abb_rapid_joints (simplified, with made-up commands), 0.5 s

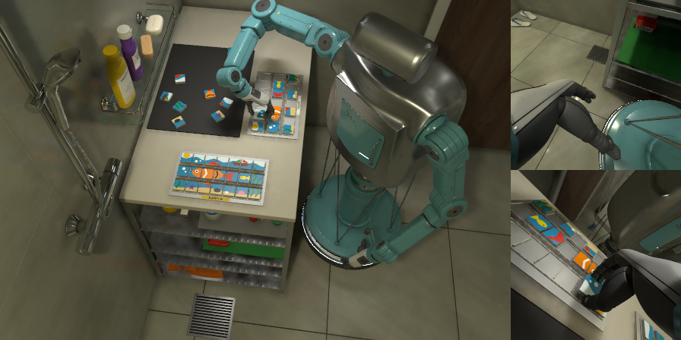R joints 46 81 -55 113 111 -88 -111, 289 -358 843, 0 0 -100, -74 67 0, 36, tips 15 21 124, 21 72 125, 4 72 125. L joints -8 18 -16 68 52 -36 1, 213 190 472, -42 -51 -75, -87 -3 50, 96, tips 15 12 123, 21 -106 124, 4 -106 125. Torso joints 263. Base. Camera 954 572 2219, -31 -44 -84, -82 57 0
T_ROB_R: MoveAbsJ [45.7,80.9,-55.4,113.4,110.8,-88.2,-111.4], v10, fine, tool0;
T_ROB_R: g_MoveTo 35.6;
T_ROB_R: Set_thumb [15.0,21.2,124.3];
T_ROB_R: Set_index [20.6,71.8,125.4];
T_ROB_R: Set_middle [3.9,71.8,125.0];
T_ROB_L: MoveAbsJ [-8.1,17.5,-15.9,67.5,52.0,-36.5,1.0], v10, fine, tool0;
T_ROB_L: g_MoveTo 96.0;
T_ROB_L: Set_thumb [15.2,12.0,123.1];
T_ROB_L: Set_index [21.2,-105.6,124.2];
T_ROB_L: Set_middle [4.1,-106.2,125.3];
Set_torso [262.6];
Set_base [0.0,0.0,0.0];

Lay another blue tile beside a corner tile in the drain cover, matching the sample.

T_ROB_R: MoveAbsJ [44.2,78.5,-56.5,111.2,108.2,-87.5,-113.4], v50, fine, tool0;
T_ROB_R: g_MoveTo 20.7;
T_ROB_R: Set_thumb [14.7,31.3,122.3];
T_ROB_R: Set_index [20.3,65.2,124.3];
T_ROB_R: Set_middle [4.0,67.6,124.0];
Set_base [0.0,-0.1,0.0];
